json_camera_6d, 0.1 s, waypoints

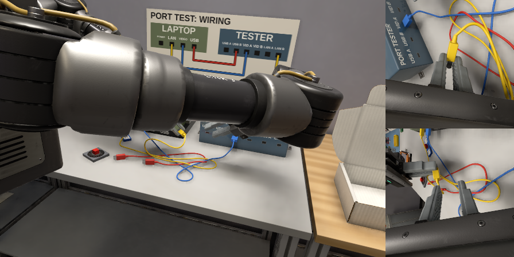R 60 5 847, -76 30 58, 63 58 52, 28. L -45 4 896, 58 69 43, -73 68 -9, 12. Base. Camera 476, 6 -91 -42
{"right": {"position": [0.060, 0.005, 0.847], "rotation": [0.182, -0.756, 0.629, 0.630, 0.581, 0.516], "gripper": 0.028}, "left": {"position": [-0.045, 0.004, 0.896], "rotation": [0.353, 0.267, -0.897, -0.732, 0.675, -0.088], "gripper": 0.012}, "base": [0.000, 0.000, 0.000]}

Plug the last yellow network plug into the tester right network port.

{"right": {"position": [0.059, 0.006, 0.847], "rotation": [0.181, -0.755, 0.631, 0.631, 0.581, 0.514], "gripper": 0.028}, "left": {"position": [-0.003, 0.007, 0.892], "rotation": [0.263, 0.336, -0.905, -0.720, 0.693, 0.048], "gripper": 0.000}, "base": [0.000, 0.000, 0.000]}
